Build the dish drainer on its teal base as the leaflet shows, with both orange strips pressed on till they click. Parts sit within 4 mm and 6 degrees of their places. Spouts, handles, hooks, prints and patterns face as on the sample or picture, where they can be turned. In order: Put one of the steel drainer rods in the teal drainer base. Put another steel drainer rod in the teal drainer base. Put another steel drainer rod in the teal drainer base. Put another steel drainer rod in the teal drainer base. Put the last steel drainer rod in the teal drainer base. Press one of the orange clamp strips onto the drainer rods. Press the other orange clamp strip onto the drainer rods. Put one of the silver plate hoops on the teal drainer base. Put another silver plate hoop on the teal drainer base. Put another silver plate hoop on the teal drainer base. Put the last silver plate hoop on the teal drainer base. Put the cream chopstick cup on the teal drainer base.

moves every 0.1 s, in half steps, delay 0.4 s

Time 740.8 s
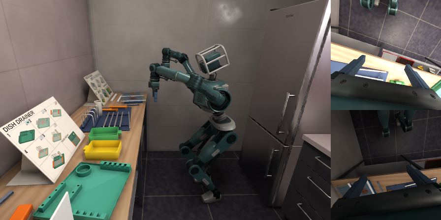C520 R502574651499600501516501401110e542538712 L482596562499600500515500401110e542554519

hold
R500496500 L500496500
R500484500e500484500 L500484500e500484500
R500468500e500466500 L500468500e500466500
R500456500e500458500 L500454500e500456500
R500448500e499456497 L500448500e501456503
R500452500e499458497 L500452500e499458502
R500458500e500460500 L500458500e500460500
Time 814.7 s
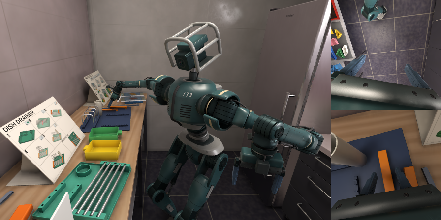C520 R379637627451587493486500599050e474578600 L574609368500600500596500471110e634582402

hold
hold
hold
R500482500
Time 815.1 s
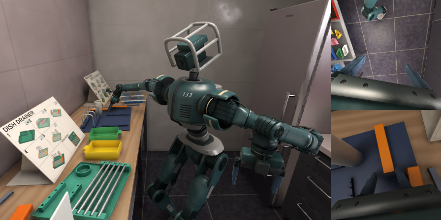C520 R378643627451587492486501599050e473580600 L574609368500600500596500471110e634583402

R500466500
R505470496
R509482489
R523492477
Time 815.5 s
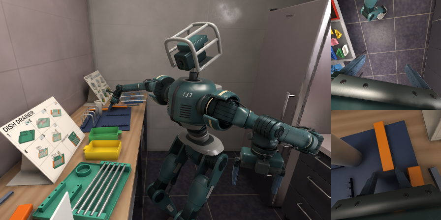C520 R378643627450587492486501599050e473580600 L574608368500600500596500471110e634583402

R535498465
R535500465
R526500474e537502505
R513502487
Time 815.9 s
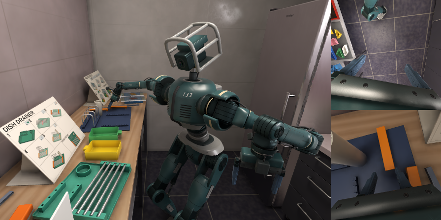C520 R380637625451587493486500599050e478577602 L574608368500600500596500471110e634583402

hold
hold
hold
B498498501
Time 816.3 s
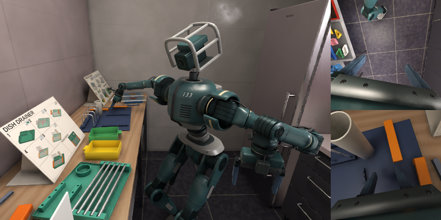C520 R386637619450587493486500599050e485577603 L574609368500600500596500471110e634583402

B491491504
R500500500 B482483509
B475476512
B473474513
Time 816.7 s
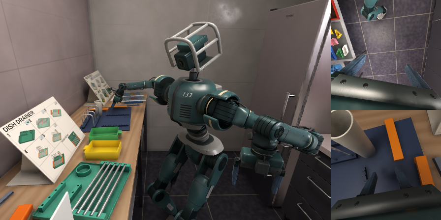C520 R387637619451587493486500599050e485577603 L574609369500600500596500471110e634583402

B475476512
B482482509
B491491505
hold
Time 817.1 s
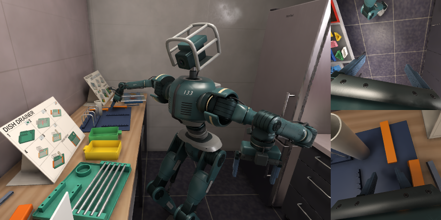C520 R384637627451587491483500598050e484577615 L580608383500600500597500475110e639583419

hold
hold
hold
hold
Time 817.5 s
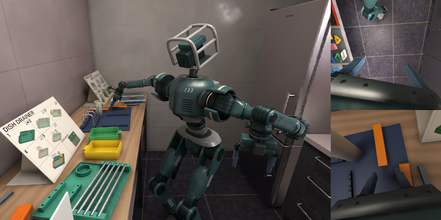C520 R383637631451587490481500598050e482577621 L582608391500600499597500476110e641583428

hold
R482494495
R458486491500502500500
R432478487500504500500
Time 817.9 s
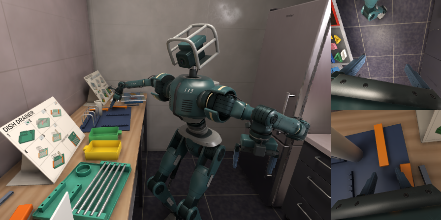C520 R383637631451587490481500598050e482577621 L582608391500600500597500476110e641583427

R416472483500504500500
R420472483
R434478488502502501500
R457486493502504501500
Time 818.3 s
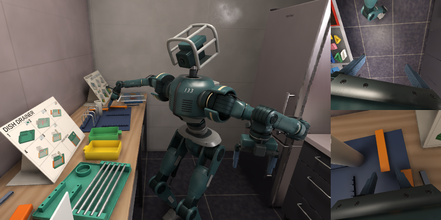C520 R374634629451587491482500598050e474575619 L582609391500600500597500476110e641583428

R476496496
R491504499
R497508501
R500506500
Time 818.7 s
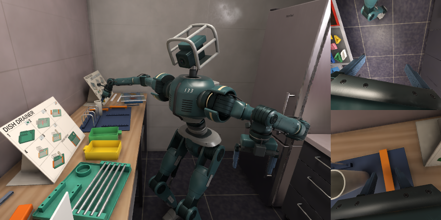C520 R360629627451587492484500599050e461573614 L582609391500600500597500476110e641583428

R500504500
hold
hold
hold
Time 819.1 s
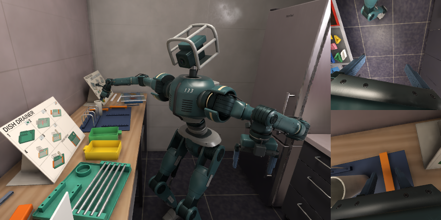C520 R358630627451587492485500599050e458573612 L582609391500600500597500476110e641583428

R498520499
R497540498e490510493
R496544499497500501500e491516492
R498540499e493510493
R500534500
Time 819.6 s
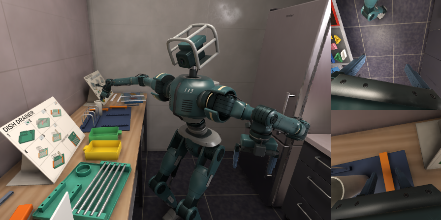C520 R358631626451587492485500599050e457573612 L582609391500600500597500476110e641583428

R500526500
R500514500
hold
hold
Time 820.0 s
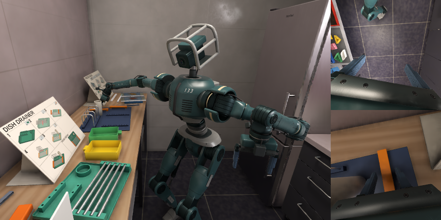C520 R357640626450586491485501599050e455575610 L582608391500600500597500476110e641583427

R500500500500500500460
R500500500500500500460
R500500500500500500460
R500500500500500500460
hold
